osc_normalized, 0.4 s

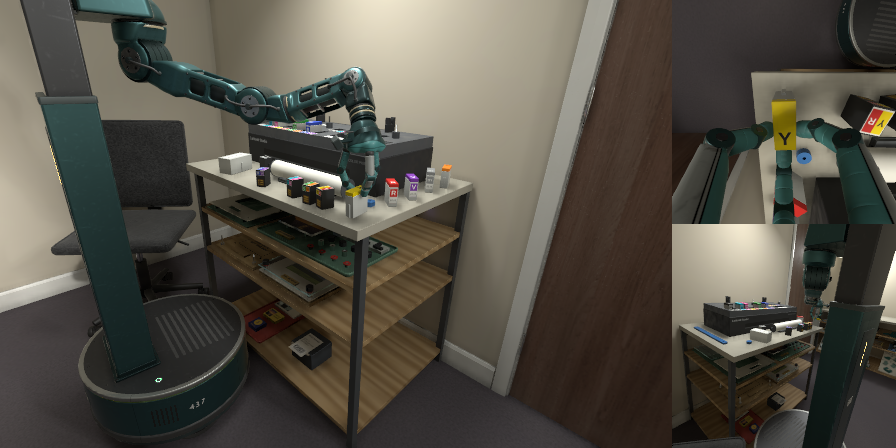R 390 -545 857, 0 0 -100, 39 92 0, 22, tips 0 -19 152, 19 11 152, -15 9 151. Base. Camera -183 -1149 1107, 58 71 -38, 78 -63 2

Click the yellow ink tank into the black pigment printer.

[0.001, -0.002, 0.135, 0.000, 0.000, 0.000, 0.91, 0.000, 0.020, -0.015, -0.034, -0.018, -0.026, 0.032, -0.019, -0.019, 0.000, 0.000, 0.000]
